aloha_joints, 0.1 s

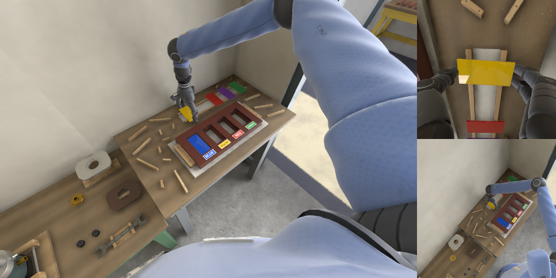R joints 97 17 -122 82 -61 10 132, 857 -71 28, 0 0 -100, 92 40 0, 114, tips 0 -71 177, 15 66 178, -15 66 179. Torso joints 794. Base. Head -13 53. Camera 131 -21 741, 58 -13 -80, -23 -97 0
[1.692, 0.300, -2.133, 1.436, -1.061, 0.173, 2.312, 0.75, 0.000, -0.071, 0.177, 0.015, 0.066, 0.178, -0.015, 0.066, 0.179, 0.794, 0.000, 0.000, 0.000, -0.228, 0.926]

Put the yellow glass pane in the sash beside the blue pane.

[1.702, 0.306, -2.126, 1.446, -1.070, 0.176, 2.315, 0.65, 0.000, -0.064, 0.177, 0.015, 0.060, 0.178, -0.015, 0.059, 0.179, 0.795, 0.000, 0.000, 0.000, -0.228, 0.924]
